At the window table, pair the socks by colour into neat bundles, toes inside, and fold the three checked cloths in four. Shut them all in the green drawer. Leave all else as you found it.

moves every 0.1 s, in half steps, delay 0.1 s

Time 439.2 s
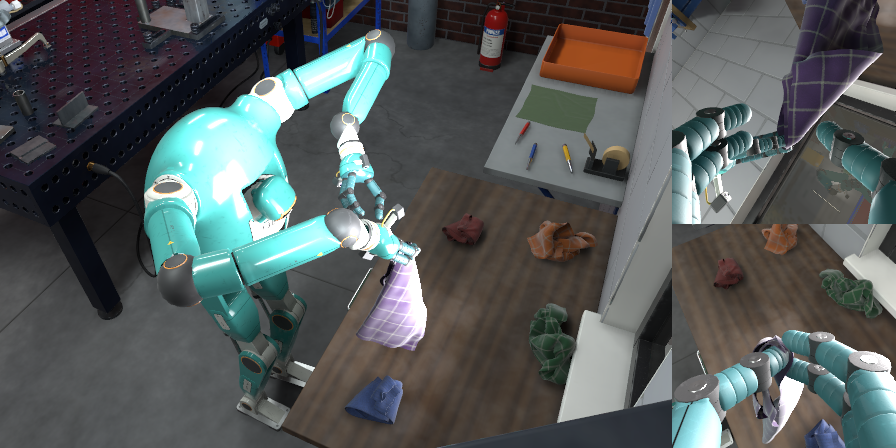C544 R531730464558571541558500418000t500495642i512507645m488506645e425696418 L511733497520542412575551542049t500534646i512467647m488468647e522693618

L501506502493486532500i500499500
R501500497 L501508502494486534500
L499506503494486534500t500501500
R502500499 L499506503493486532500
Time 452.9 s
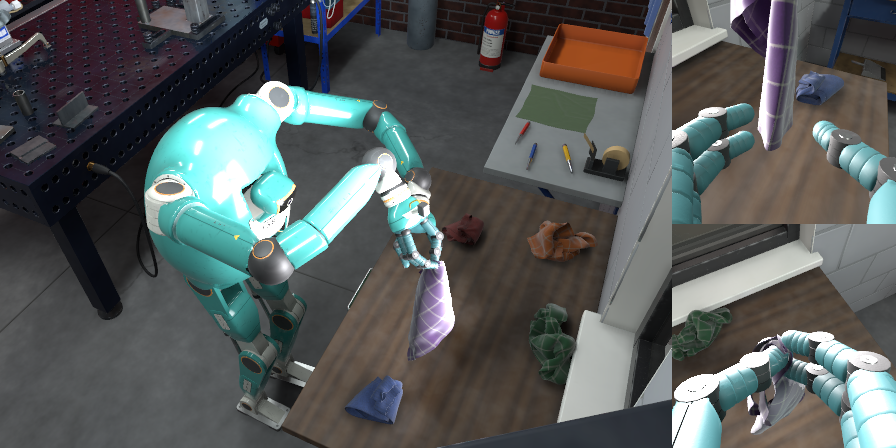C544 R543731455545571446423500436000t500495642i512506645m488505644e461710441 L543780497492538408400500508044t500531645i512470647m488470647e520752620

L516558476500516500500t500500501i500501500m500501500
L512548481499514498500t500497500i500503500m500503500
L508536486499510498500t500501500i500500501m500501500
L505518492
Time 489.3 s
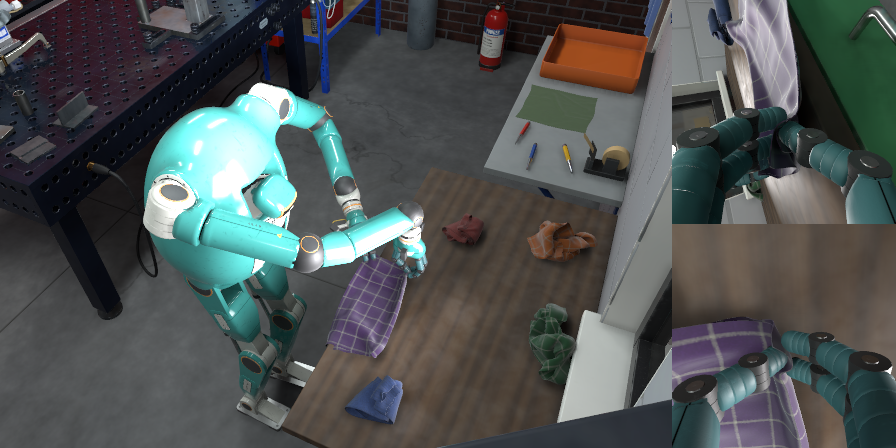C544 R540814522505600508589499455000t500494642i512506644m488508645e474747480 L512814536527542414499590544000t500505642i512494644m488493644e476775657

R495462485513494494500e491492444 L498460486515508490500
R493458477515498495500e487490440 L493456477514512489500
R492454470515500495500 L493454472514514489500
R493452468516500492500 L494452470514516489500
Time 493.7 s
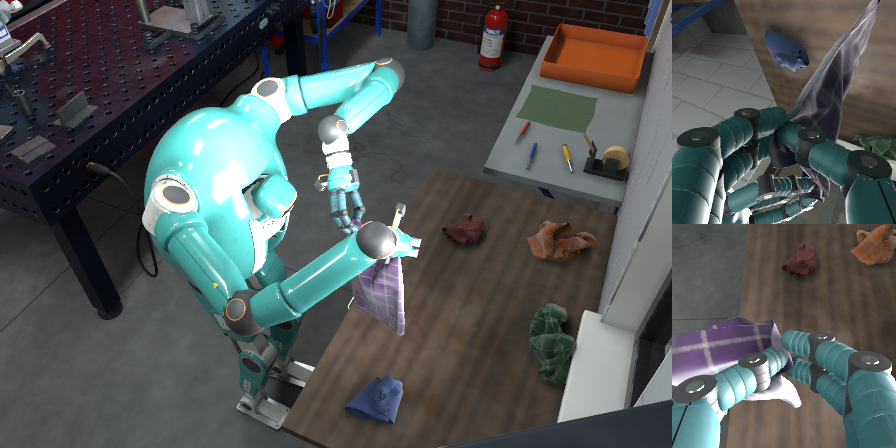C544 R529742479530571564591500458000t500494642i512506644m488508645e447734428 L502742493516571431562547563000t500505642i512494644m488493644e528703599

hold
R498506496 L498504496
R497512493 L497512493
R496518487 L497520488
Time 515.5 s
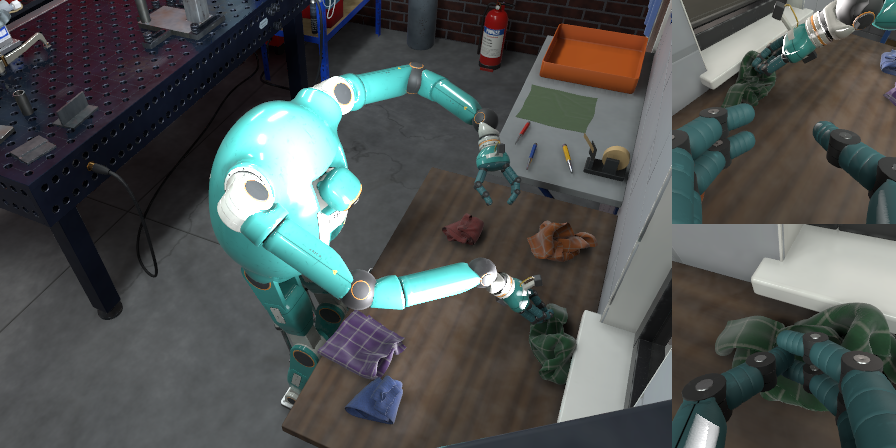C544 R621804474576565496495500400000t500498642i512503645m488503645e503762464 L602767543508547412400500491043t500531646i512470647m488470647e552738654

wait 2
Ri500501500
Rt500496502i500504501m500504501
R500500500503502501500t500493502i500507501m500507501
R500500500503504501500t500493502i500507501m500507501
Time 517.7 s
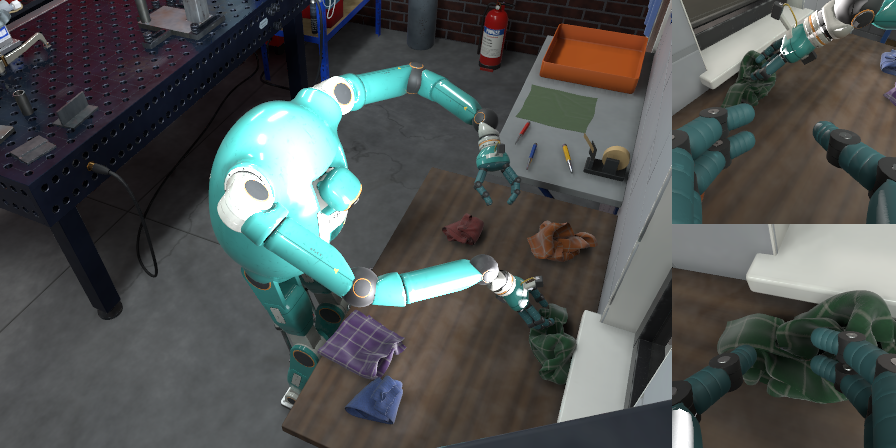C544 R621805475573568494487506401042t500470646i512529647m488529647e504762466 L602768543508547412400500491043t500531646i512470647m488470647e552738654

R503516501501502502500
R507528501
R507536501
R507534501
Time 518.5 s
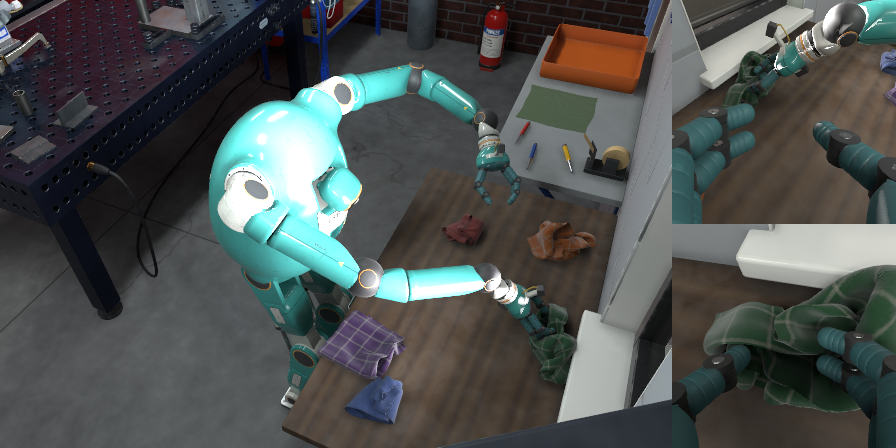C544 R623814475573568494486506401050t500466646i512533647m488533647e508761473 L602767543508547412400500491043t500531646i512470647m488470647e552738654

R509514500
R506510499
hold
hold
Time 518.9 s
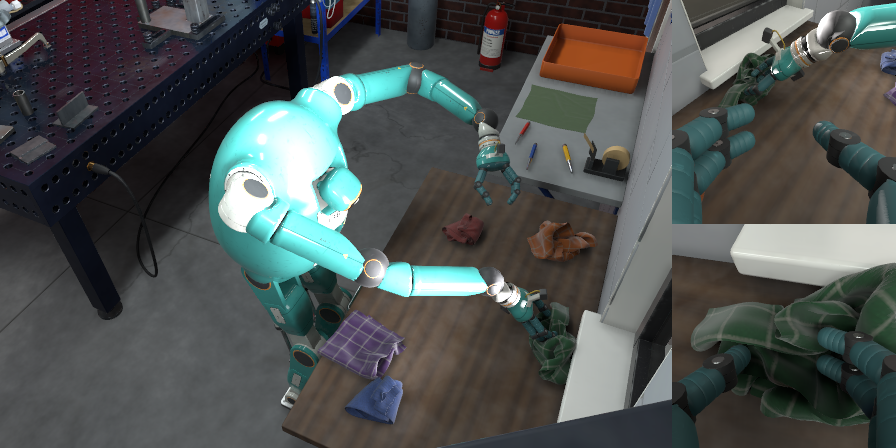C544 R625817475573568494486506401050t500466646i512533647m488533647e511758478 L602768543508547412400500491043t500531646i512470647m488470647e552738654

hold
Rt500503499i500497499m500497499
R500502500t500509498i500493498m500493498
Rt500514497i500489498m500489498
Rt500512497i500490498m500490498
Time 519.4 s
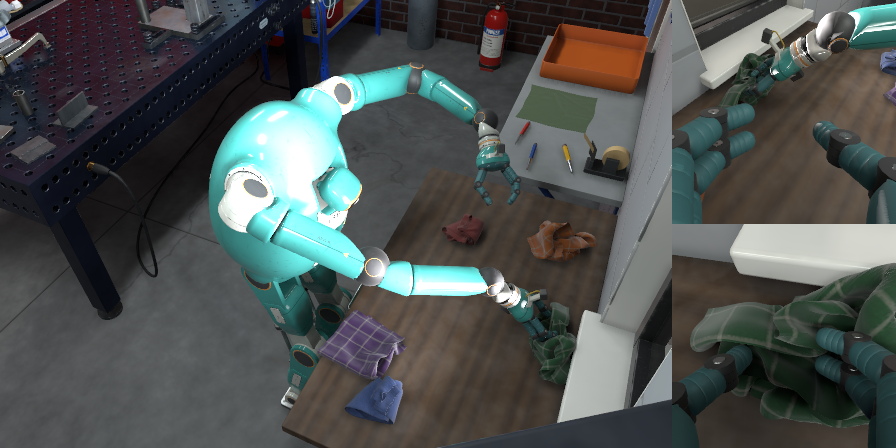C544 R626818475573568494485506401044t500469645i512530646m488530646e511758478 L602768543508547412400500491043t500531646i512470647m488470647e552738654

Rt500509498i500492499m500492499
Rt500504500
Rt500500501i500498500m500498500
Rt500497502i500501501m500501501
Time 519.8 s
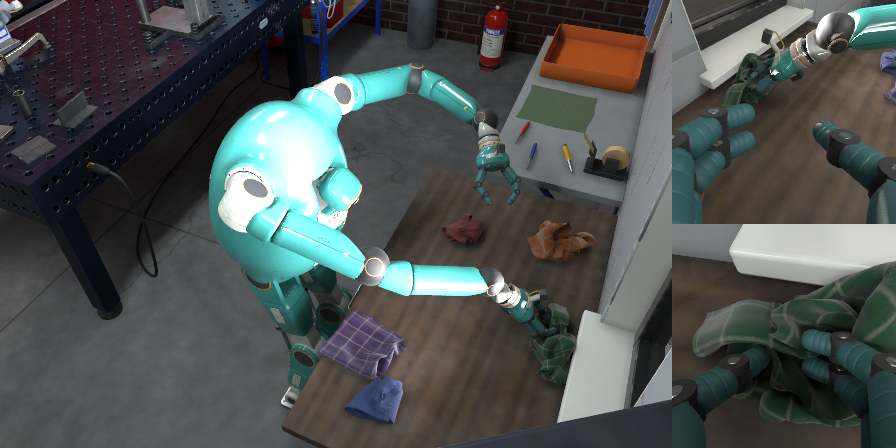C544 R626818475573568494485506401022t500481642i512520644m488520645e511758478 L602768543508547412400500491043t500531646i512470647m488470647e552738654

Rt500495502i500504502m500503502
Rt500496502i500503502
Rt500500501i500500501m500499501
Rt500506499i500495499m500495499
Rt500515495i500488497m500489497
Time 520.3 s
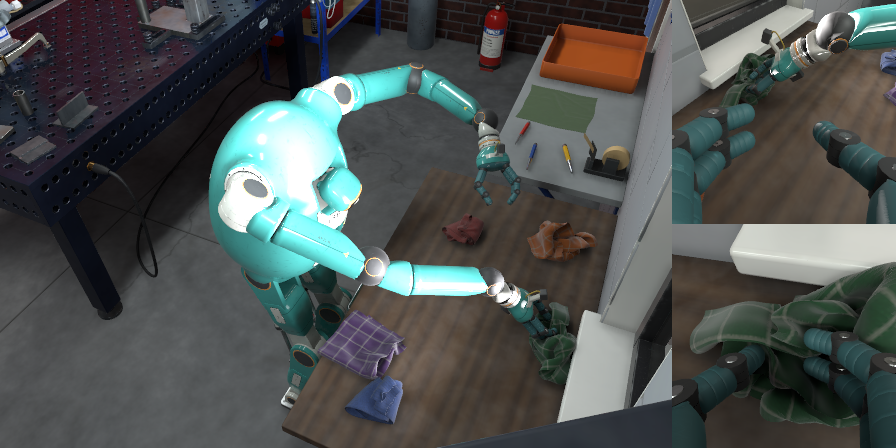C544 R626818475573568494486506401028t500477645i512523646m488522646e511758478 L602768543508547412400500491043t500531646i512470647m488470647e552738654

Rt500518493i500485495m500486495
Rt500515494i500488496m500488496
Rt500508498i500493498m500492498
Rt500502500i500497500m500496500
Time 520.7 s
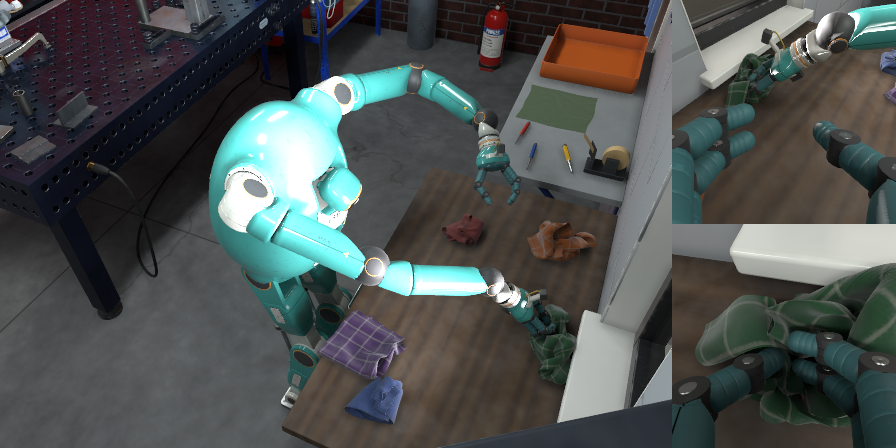C544 R626818475573568494486506401000t500494639i512509643m488510643e511758478 L602768543508547412400500491043t500531646i512470647m488470647e552738654

Rt500501501
Rt500504499i500495499m500496499
Rt500507498i500493498m500494498
R502502499t500510496i500491497m500492497
Rt500513494i500488496m500489496
Ri500488495m500488495
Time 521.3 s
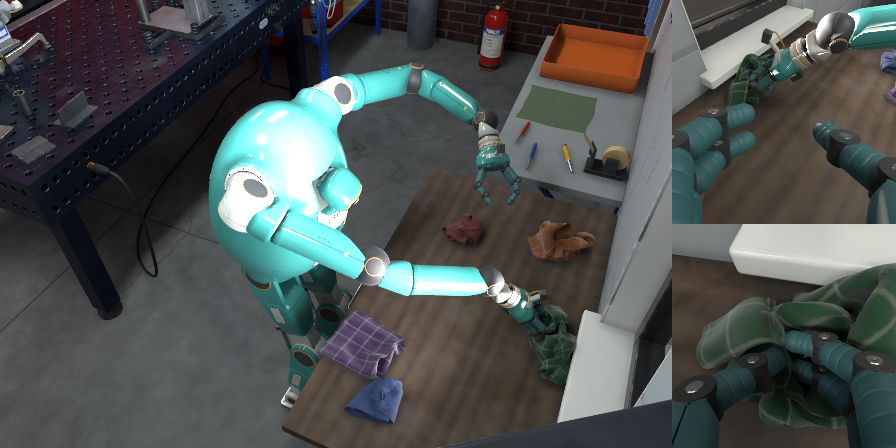C544 R626818475573568494485506401000t500495641i512508644m488508644e511758478 L602768543508547412400500491043t500531646i512470647m488470647e552738654

Ri500488495
Rt500514493i500487495m500487495
Ri500487494
Rt500515492m500486494
Ri500486494
hold
hold
Rm500486493
Rt500516491
Ri500486493
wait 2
R496488502
R492476502499498498500 L499500503
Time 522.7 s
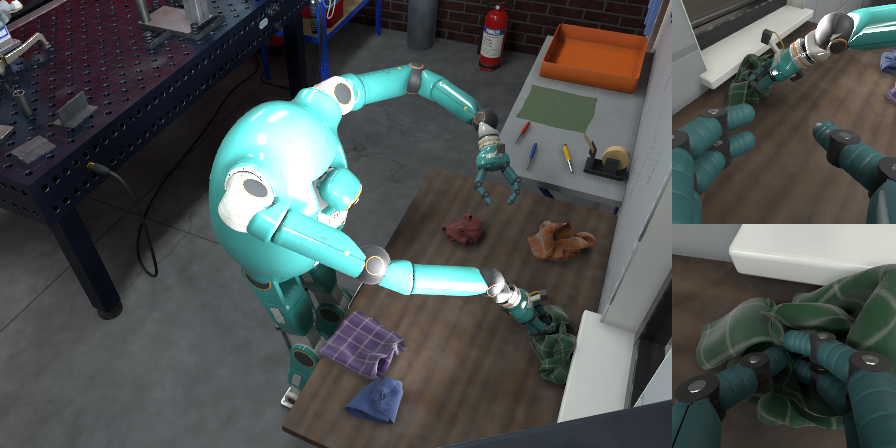C544 R626818475573568494486506401000t500495642i512507645m488507645e511757479 L602768543508547412400500491043t500531646i512470647m488470647e552738654

R488462499 L498498505
R485454501497498499500 L498498505
R483448501496496497500e479506455 L498498505
R483450501498496496500 L496498506
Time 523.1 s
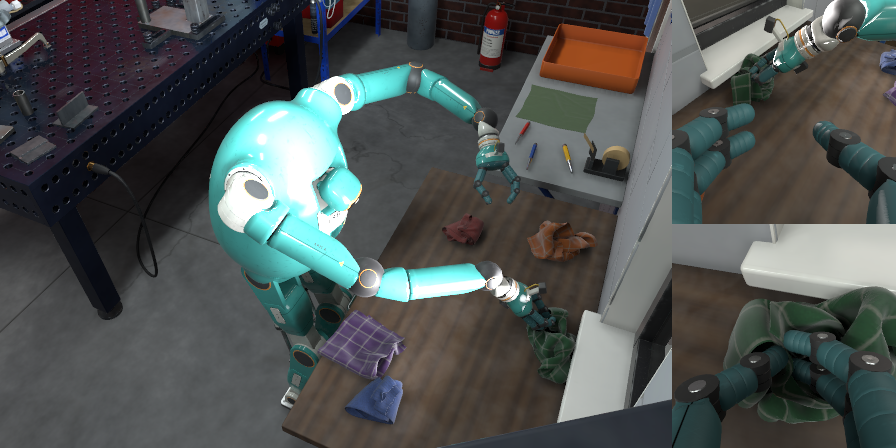C544 R624810475574567494487505401000t500495642i512507645m488507645e507761471 L602767544508547412400500491043t500531646i512470647m488470647e552737654

R485448501499496498500 L498496505
R485448501499496498500 L498498505
R486446502498496496500 L499498507
R484448503496496497500 L499498507
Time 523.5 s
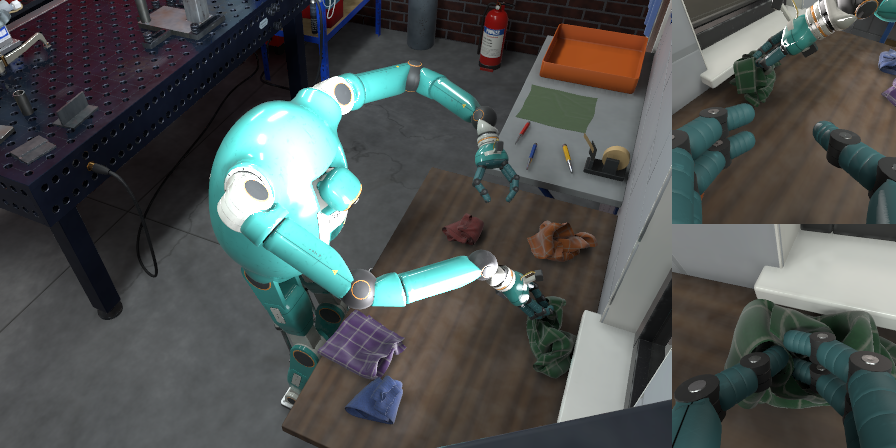C544 R620799475575566495490504401000t500495642i512507645m488507645e503761463 L601767545508547412400500491043t500531646i512470647m488470647e551737656

R481446502497496499500 L498498505
R478442501499494498500e489486468 L498498505
R475440503499494498500 L497496504
R472438502499492498500 L497496504
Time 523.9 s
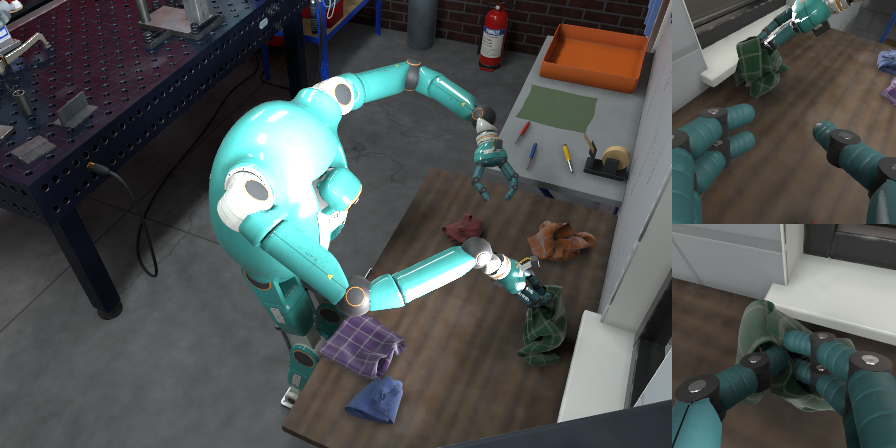C544 R616787476577564497493503400000t500495642i512507645m488507645e501760457 L601766546508547412400500491043t500531646i512470647m488470647e550736657

R470436503499492498500 L497496504
R470438503499492498500 L497496504
R471438505499492498500 L497496504
R472436502497492499500e494474472 L497496504
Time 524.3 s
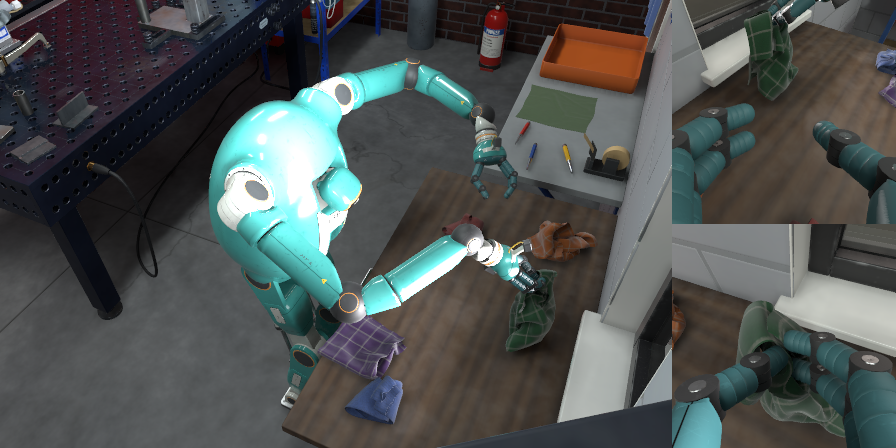C544 R610773477578563500499502400000t500495642i512507645m488507645e498757450 L600765547508547412400500491043t500531646i512470647m488470647e550736657

R472436502497492499500e494470472 L497496504
R470436503499492498500 L497496504
R470438503500492500500 L497496504
R470438503500492500500 L497496504
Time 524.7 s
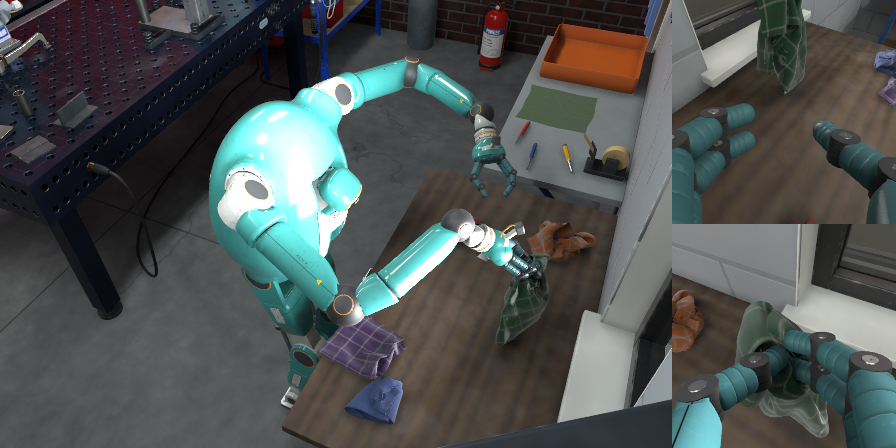C544 R603759477578562504505500400000t500495642i512507645m488507645e496752445 L599764548508547412400500491043t500531646i512470647m488470647e549735658

R470438503499492498500 L497496504
R470438503499492498500 L495496503498500501500
R473438504501490497500 L495496503497500499500
R473440504501488497500e492470479 L495496503497500499500
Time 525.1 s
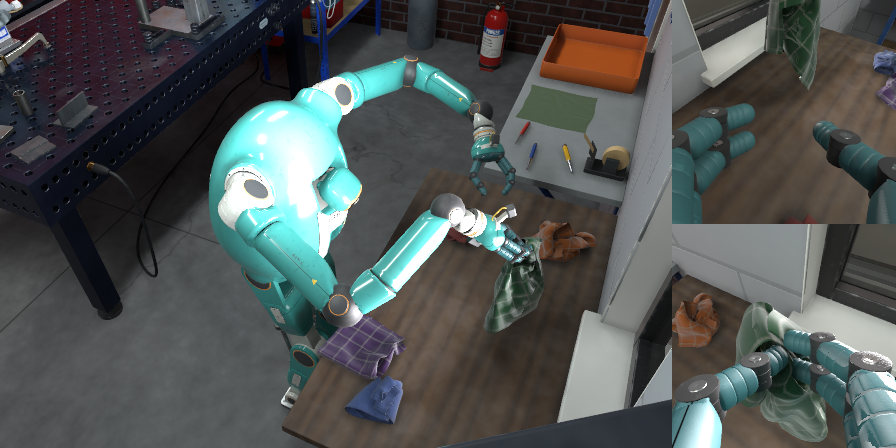C544 R597745478579561508511500401000t500495642i512507645m488507645e495747441 L599764549508547412400500491043t500531646i512470647m488470647e549734659

R473442504501488497500 L496494502496500500500
R472442502501490497500 L496494502
R471440505501490497500 L495494503496500500500
R473444504501490497500 L495494503
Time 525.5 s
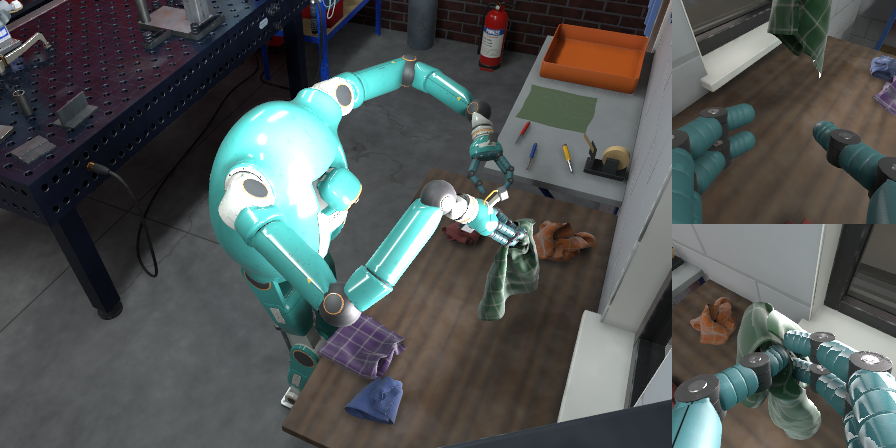C544 R591732479579559515519500402000t500495642i512507645m488507645e494741437 L598762549508544411400500491043t500531646i512470647m488470647e548735660

R478454504499490498500 L496496502
R483468501499492498500 L498498501498500501500
R491484500
hold
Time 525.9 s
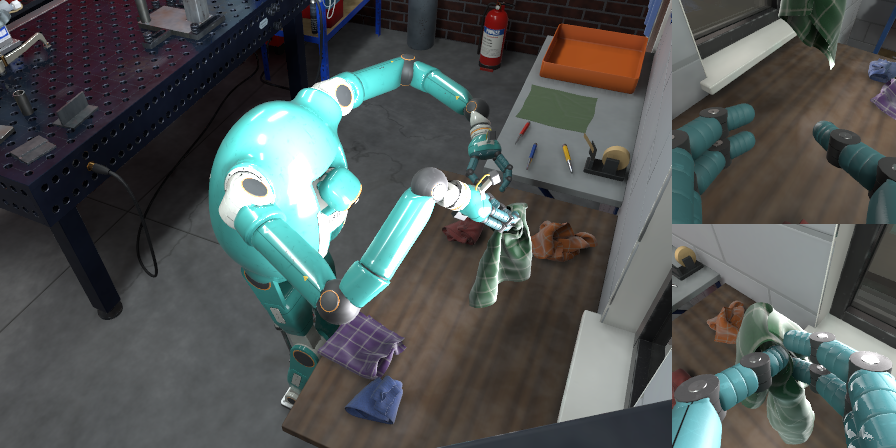C544 R586722479579558521526500403000t500495642i512507645m488507645e493736435 L597761549508543410400500491043t500531646i512470647m488470647e547735661

hold
hold
hold
B498501500
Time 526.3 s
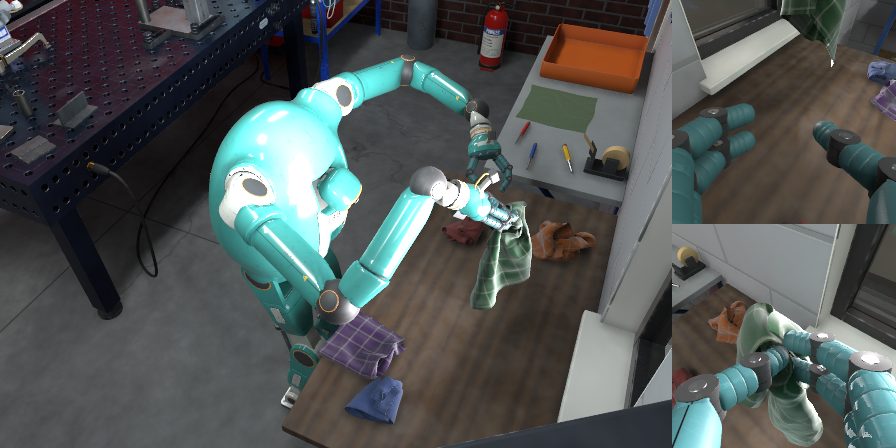C544 R586721479579558521526500403000t500495642i512507645m488507645e493736435 L597761549508542410400500491043t500531646i512470647m488470647e547735661

B488503499
R499498503 B473506499
L492496506499500498500 B458510498
B449512498
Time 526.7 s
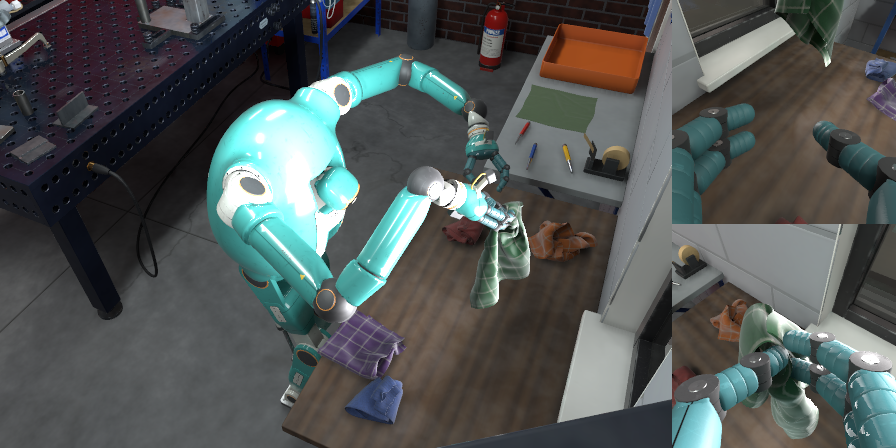C544 R583722481579558521526500403000t500495642i512507645m488507645e488736438 L594762552508543410400499491043t500531646i512470647m488470647e543735664

B446513497
B449512497
B458510498
B471507499
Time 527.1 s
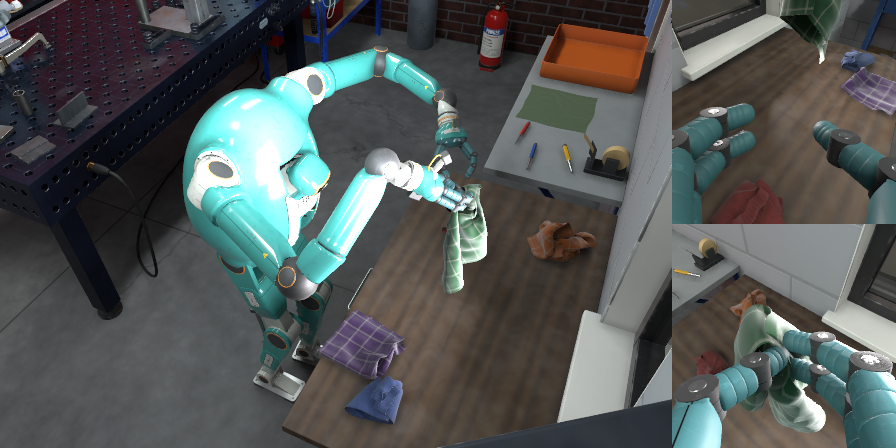C544 R562721496579558520525500403000t500495642i512507645m488507645e469736452 L574761566507542410400500492043t500531646i512470647m488470647e525735678

B487504499
hold
R510506493
hold
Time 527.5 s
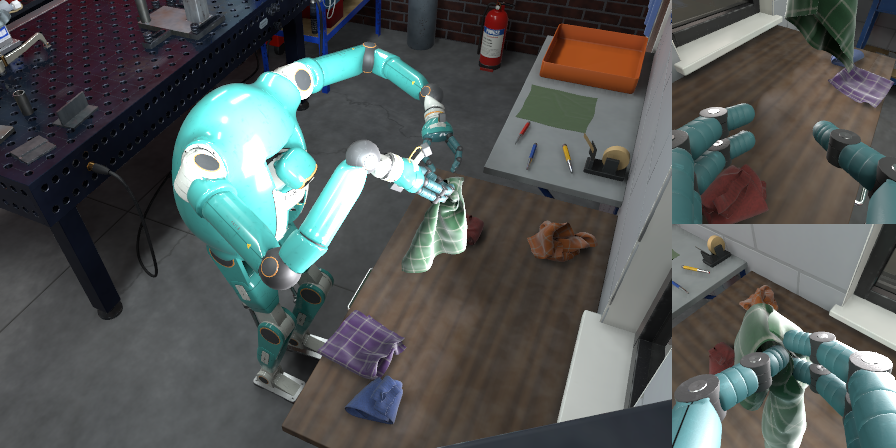C544 R555721501579557520525500403000t500495642i512507645m488507645e462736458 L567761571507542410400500492043t500531646i512470647m488470647e519735683

hold
hold
hold
hold
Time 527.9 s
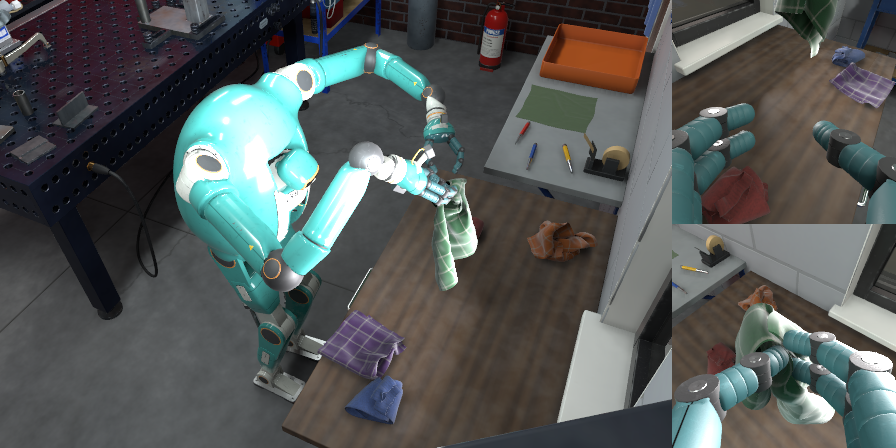C544 R556721500579557520525500403000t500495642i512507645m488507645e463736457 L568761570507542410400500492043t500531646i512470647m488470647e519735683

hold
hold
hold
hold
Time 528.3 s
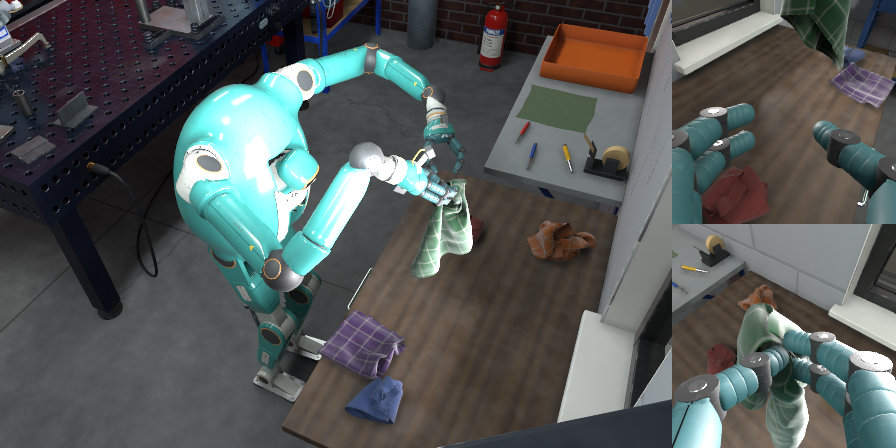C544 R556721500579558520525500403000t500495642i512507645m488507645e463736457 L568761570507542410400500492043t500531646i512470647m488470647e519735683

E497488
E491463
E484435
E479419
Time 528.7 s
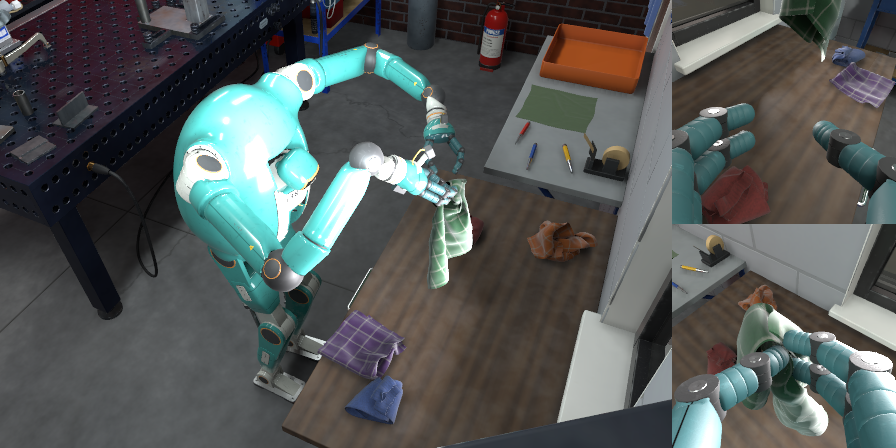C544 R556721500579558520525500403000t500495642i512507645m488507645e463736457 L568761570507542410400500492043t500531646i512470647m488470647e519735683

E481424
E487448
hold
hold
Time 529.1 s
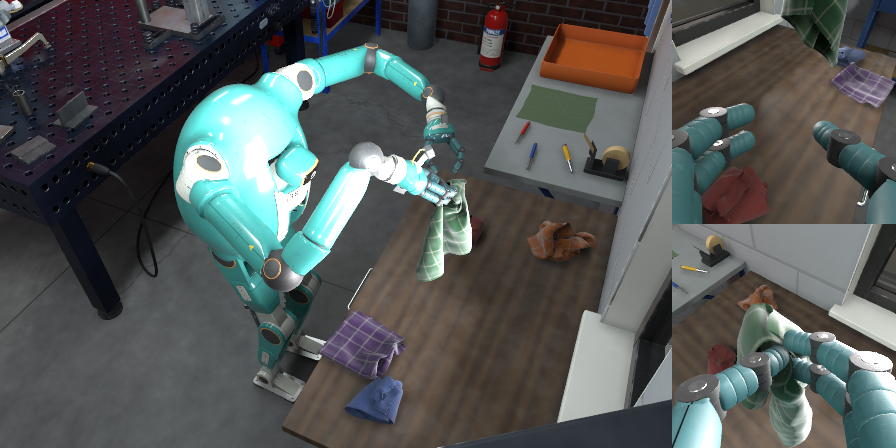C544 R556721500579558520525500403000t500495642i512507645m488507645e463736457 L568761570507542410400500492043t500531646i512470647m488470647e519735683

hold
hold
hold
hold
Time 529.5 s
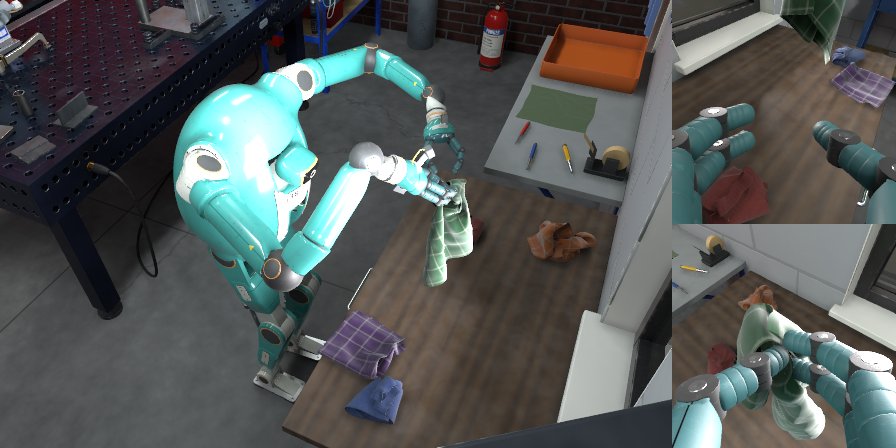C544 R556721500579558520525500403000t500495642i512507645m488507645e463736457 L568761570507542410400500492043t500531646i512470647m488470647e519735683

hold
hold
hold
hold
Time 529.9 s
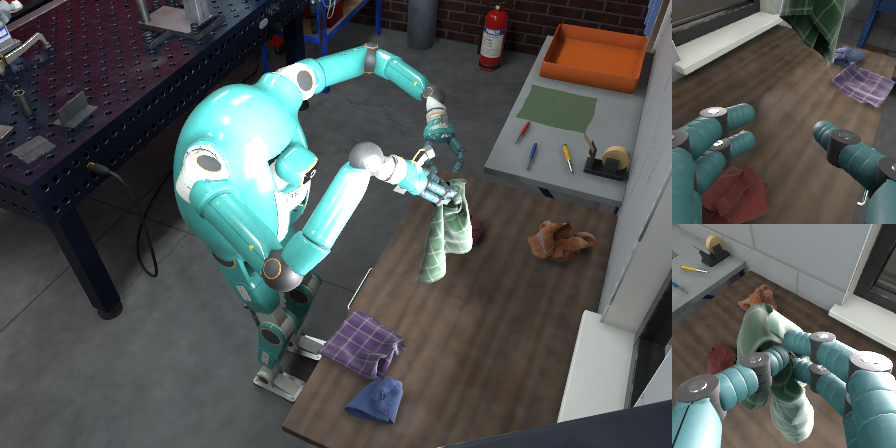C544 R556721500579558520525500403000t500495642i512507645m488507645e463736457 L568761570507542410400500492043t500531646i512470647m488470647e519735683

hold
hold
hold
hold
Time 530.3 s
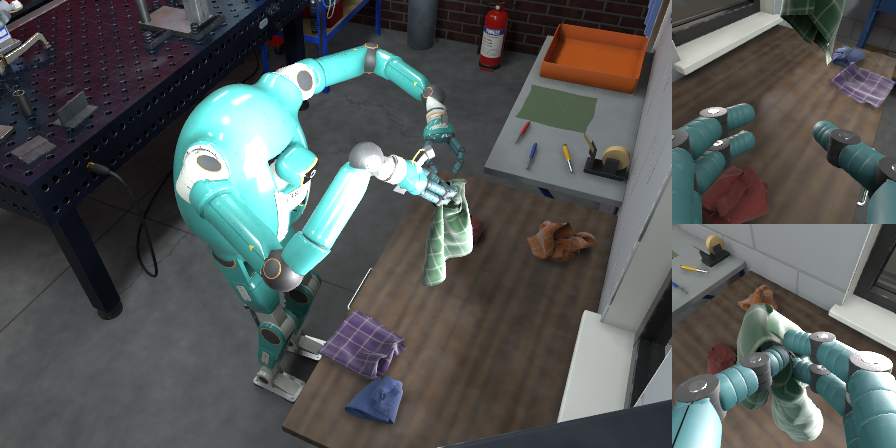C544 R556721500579558520525500403000t500495642i512507645m488507645e463736457 L568761570507542410400500492043t500531646i512470647m488470647e519735683

hold
hold
L501492490497502499500
L504484479497504499500
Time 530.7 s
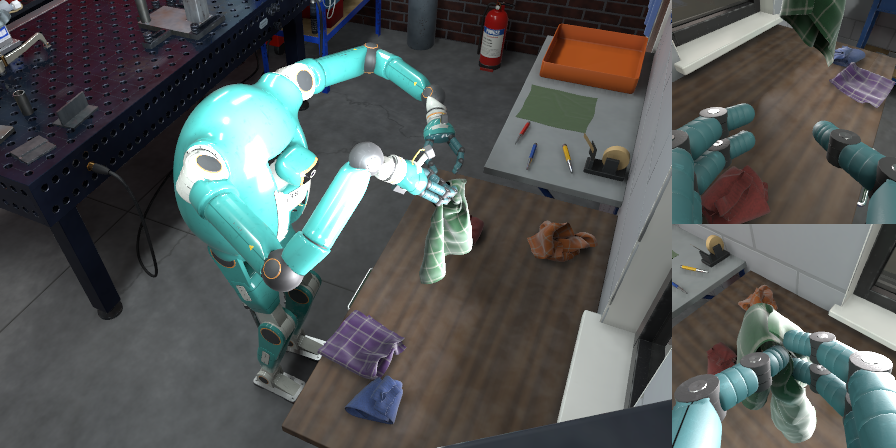C544 R556721500579558520525500403000t500495642i512507645m488507645e463736457 L568761570507542410400500492043t500531646i512470647m488470647e519735683

L505474466496506498500
L503468456494508499500
L504466453493510500500
L504464453492510498500
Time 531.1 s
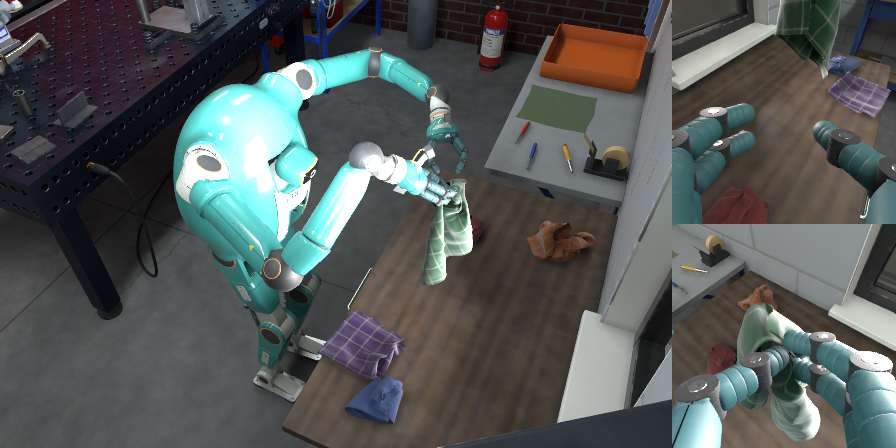C544 R556721500579558520525500403000t500495642i512507645m488507645e463736457 L569756563503539408400501497043t500531646i512470647m488470647e523737678

L504464453493510497500
L505464455493510497500
L504464453492510498500
L504464453492508498500
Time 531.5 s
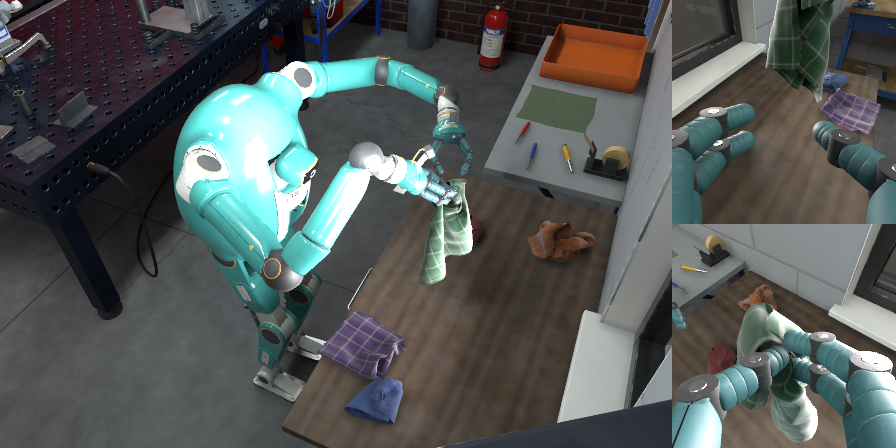C544 R556721500579558520525500403000t500495642i512507645m488507645e463736457 L570748553497534406400503504043t500531646i512470647m488470647e529739668

L505464455493508497500
L505464455494508499500
L505472462494508499500
L503482475494506499500
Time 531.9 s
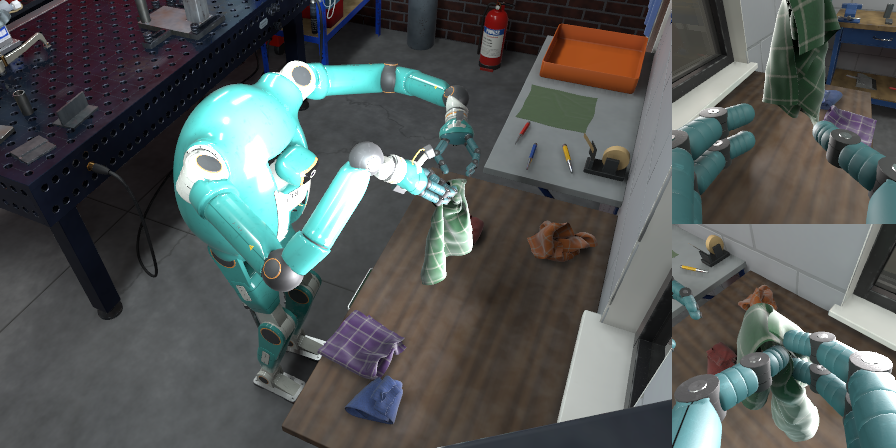C544 R556721500579558520525500403000t500495642i512507645m488507645e463736457 L571740543491529405401504511043t500531646i512470647m488470647e535740658

L502490487
L500496496500500500500
hold
L501500502
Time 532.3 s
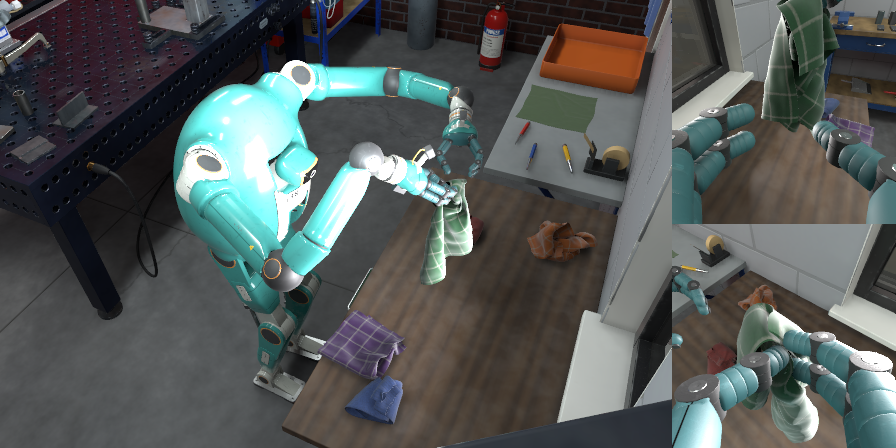C544 R556721500579558520525500403000t500495642i512507645m488507645e463736457 L571738539488528405401505514043t500531646i512470647m488470647e536740654

hold
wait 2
L501500502
hold
hold
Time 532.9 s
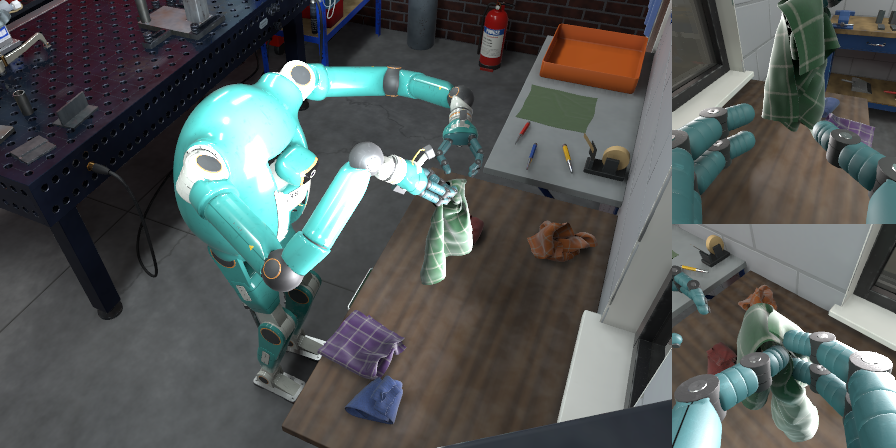C544 R556721500579558520525500403000t500495642i512507645m488507645e463736457 L571738539488528405401505514043t500531646i512470647m488470647e536740654

hold
L500498493497506502500i500501500m500501500
L501496486493512504500t500499500
L500492477488518507500t500495499i500504499m500504499
L500490469485522509500t500497500i500503500m500503500
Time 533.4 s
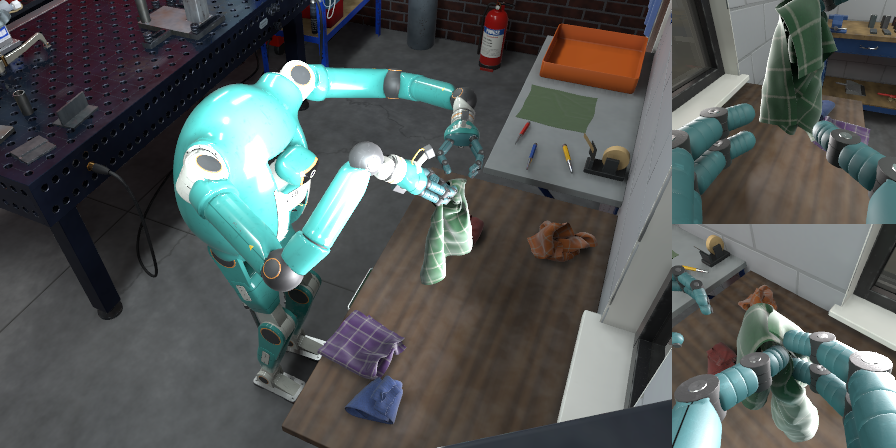C544 R556721500579558520525500403000t500495642i512507645m488507645e463736457 L571737538484525405402504518043t500531646i512471647m488471647e537741651

L499490468484526508500t500494499i500505499m500505499
L499490468484526508500t500498500i500502500m500502500
L496492467485524509500t500495499i500503499m500503499
L493494469486520508500t500501500i500499500m500499500
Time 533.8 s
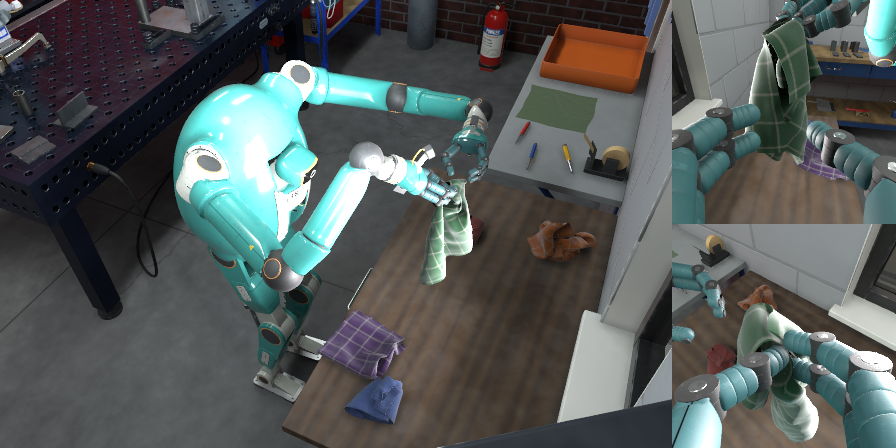C544 R556721500579558520525500403000t500495642i512507645m488507645e463736457 L571735531465512407406501535033t500525645i512475646m488475646e539745636

L489496471490514506500i500500501m500500501
L487496475491510505500t500501501i500499501m500499501
L485498476490510504500t500496500i500502500m500502500
L485498476492508502500t500501500i500501500m500501500
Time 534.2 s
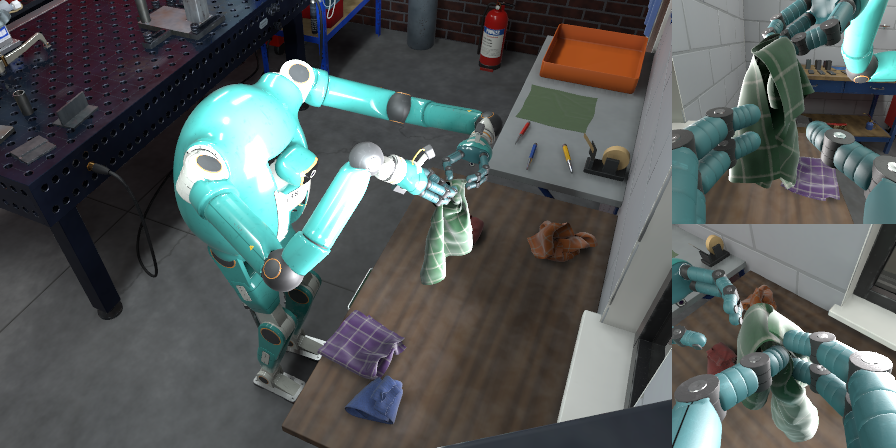C544 R556721500579558520525500403000t500495642i512507645m488507645e463736457 L569734525454502411411499546034t500526645i512475647m488475647e539746624

L487498480495506503500t500501500
L492500486495506503500
L496500493
L499500498
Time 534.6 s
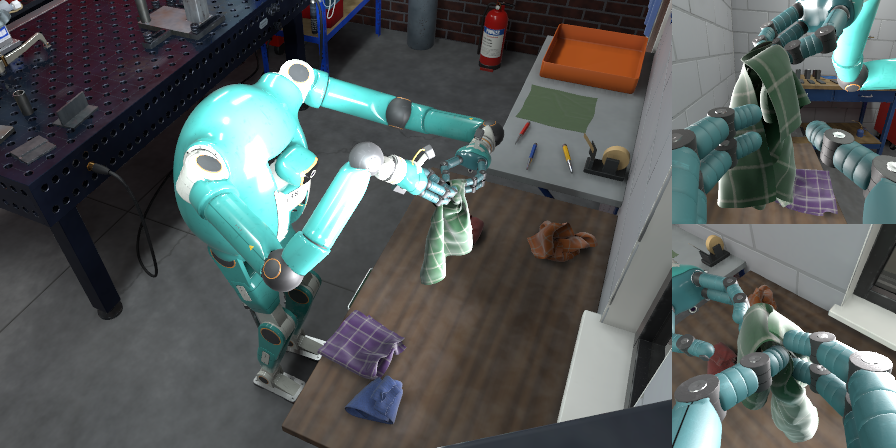C544 R556721500579558520525500403000t500495642i512507645m488507645e463736457 L566733521449497414414500551033t500525645i512475647m488476647e539746618

hold
hold
hold
L498500497
L493500493
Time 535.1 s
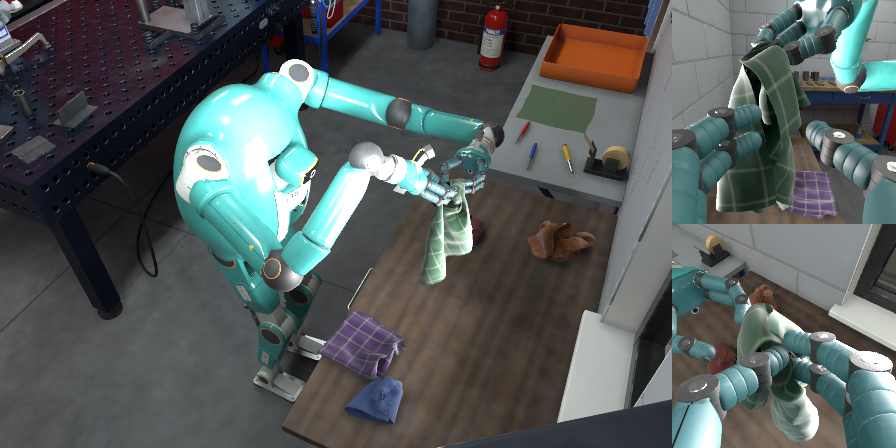C544 R556721500579558520525500403000t500495642i512507645m488507645e463736457 L566733521448496414414500552033t500525645i512475647m488475647e539746617

L488502488
L486502485
L485502483
L483502484
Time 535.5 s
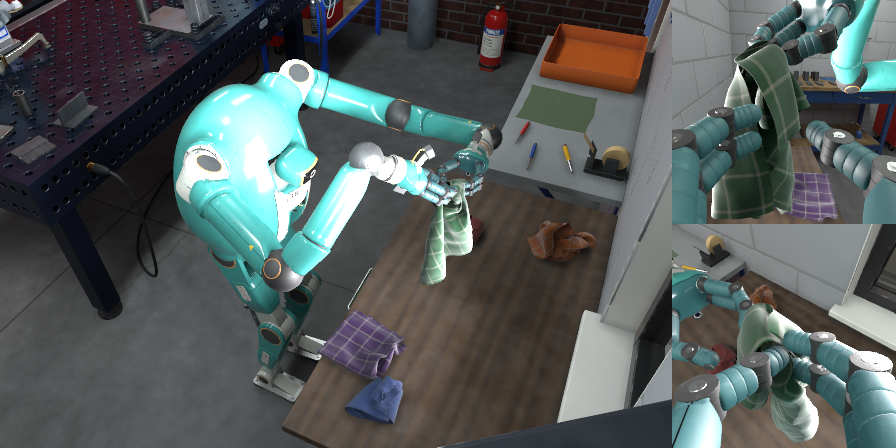C544 R556721500579558520525500403000t500495642i512507645m488507645e463736457 L564733518449496414414500552033t500525645i512475647m488475647e538747617

L488502488
L492502491
hold
hold
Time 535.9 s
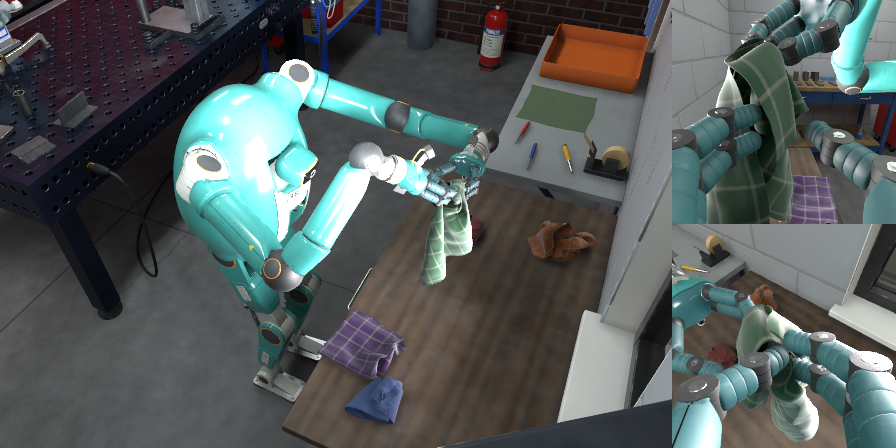C544 R556721500579558520525500403000t500495642i512507645m488507645e463736457 L561734515448496414414500552033t500525645i512475647m488475647e538748616

hold
hold
Lt500498500i500502500m500502500
Lt500491497i500508498m500508498
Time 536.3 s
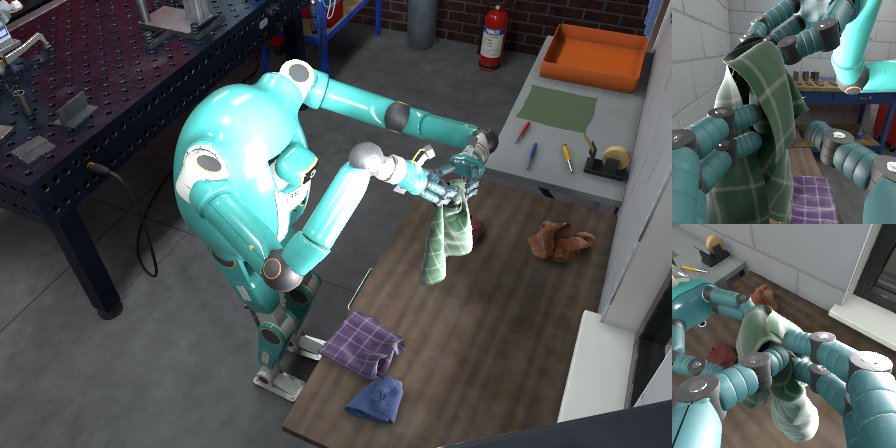C544 R556721500579558520525500403000t500495642i512507645m488507645e463736457 L561734515448496414414500552033t500525645i512475647m488475647e538748616

Lt500497499i500503499m500503499
Lt500490497i500509498m500508498
Lt500503502i500499501m500499501
Lt500496499i500504499m500504499
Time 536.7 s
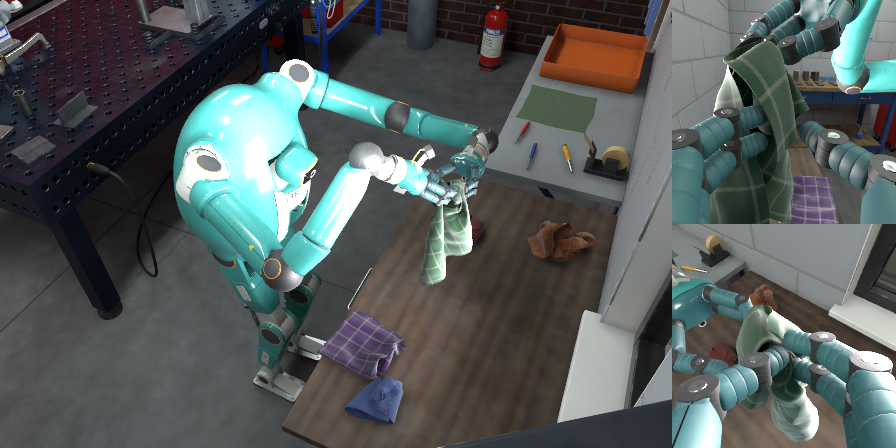C544 R556721500579558520525500403000t500495642i512507645m488507645e463736457 L561734515448496414414500552022t500520644i512481646m488481645e538748616

Lt500502502i500499501m500499501
Lt500496499i500504499m500503499
Lt500500501i500501501m500500501
Lt500497500i500502500m500502500
Lt500489496i500508497m500508497
Lt500499500i500501500m500501500
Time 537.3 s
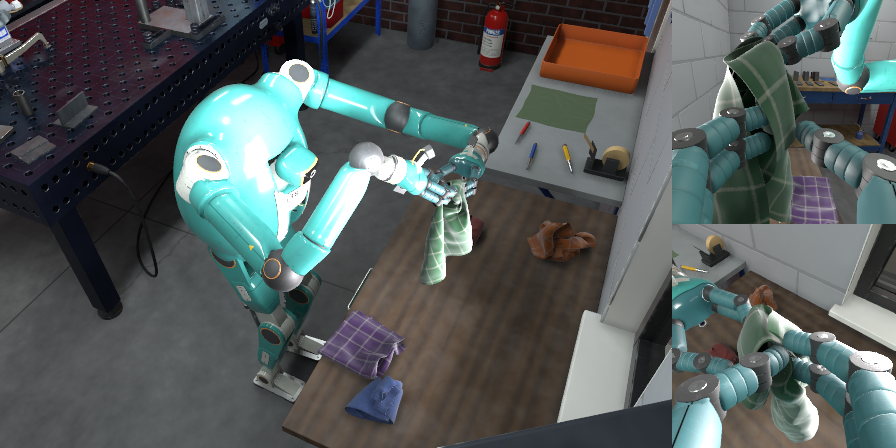C544 R556721500579558520525500403000t500495642i512507645m488507645e463736457 L561734515448496414414500552017t500517644i512484646m488483646e538748616

Lt500493498i500506499m500506499
Lt500506503i500496502m500497502
Lt500504502m500497501
Lt500499500i500501500m500501500
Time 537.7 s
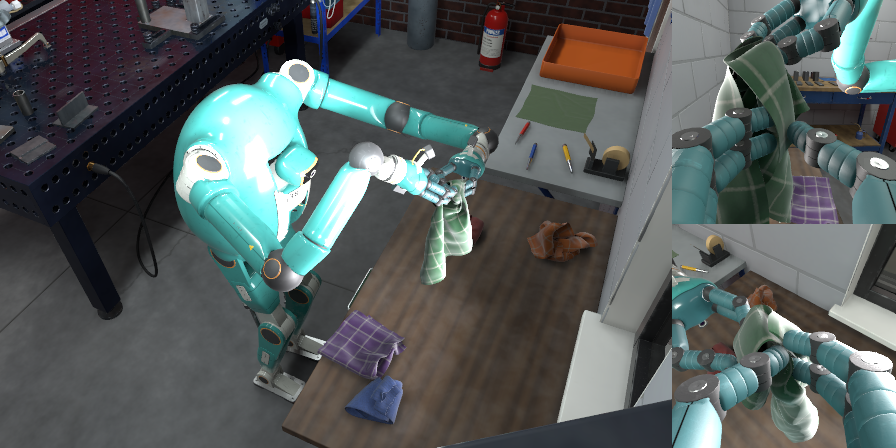C544 R556721500579558520525500403000t500495642i512507645m488507645e463736457 L561734515448496414414500552006t500511643i512488645m488488645e538748616

Lt500500501i500500501m500501501
Lt500496499i500503500m500503500
Lt500491496i500508497m500507497
Lt500502501i500500501m500500501
